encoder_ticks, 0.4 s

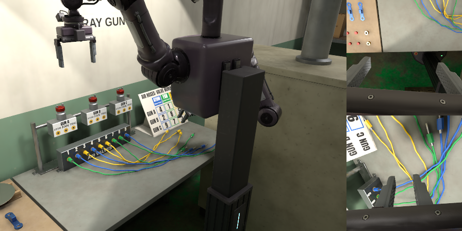R joints -36 12 -11 138 2 -74 111, 356 -173 214, 45 6 -89, -89 12 -44, 28. L joints 15 147 2 112 -84 58 109, 333 392 604, 0 0 -100, 0 -100 0, 110. Torso joints 904. Base. Camera -643 846 846, 66 -63 -40, -68 -73 3
1644,2188,1925,3617,2070,1206,3307,28,2214,3716,2074,3327,1098,2712,3293,110,904,0,0,2048

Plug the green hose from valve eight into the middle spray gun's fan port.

1644,2191,1923,3618,2071,1206,3309,28,2215,3715,2073,3327,1098,2711,3293,110,904,-3,-66,1887
